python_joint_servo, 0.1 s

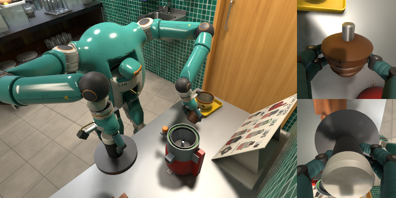R joints 95 73 -70 93 103 -97 -144, 476 -290 321, 0 1 -100, -99 -10 0, 43, tips 0 -30 145, 12 30 146, -12 30 146. L joints 95 48 -104 106 -105 74 78, 449 188 89, 17 28 -94, 98 -10 15, 59, tips 0 39 145, 12 -40 147, -12 -35 146. Torso joints 486. Base. Camera 827 -401 802, -60 46 -65, 64 76 -6
right.servo_j([1.653, 1.273, -1.230, 1.628, 1.803, -1.685, -2.506])
right.gripper.move(0.043)
right.move_thumb(0.000, -0.030, 0.145)
right.move_index(0.012, 0.030, 0.146)
right.move_middle(-0.012, 0.030, 0.146)
left.servo_j([1.660, 0.831, -1.820, 1.845, -1.839, 1.288, 1.358])
left.gripper.move(0.059)
left.move_thumb(0.000, 0.039, 0.145)
left.move_index(0.012, -0.040, 0.147)
left.move_middle(-0.012, -0.035, 0.146)
torso.move(0.486)
base.move(0.000, 0.000, 0.000)

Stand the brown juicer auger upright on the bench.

right.servo_j([1.654, 1.274, -1.229, 1.629, 1.804, -1.686, -2.506])
right.gripper.move(0.028)
right.move_thumb(0.000, 0.003, 0.132)
right.move_index(0.012, 0.001, 0.135)
right.move_middle(-0.012, 0.003, 0.137)
left.servo_j([1.691, 0.764, -1.868, 1.879, -1.933, 1.363, 1.394])
left.gripper.move(0.044)
left.move_thumb(0.000, 0.016, 0.140)
left.move_index(0.012, -0.023, 0.145)
left.move_middle(-0.012, -0.015, 0.142)
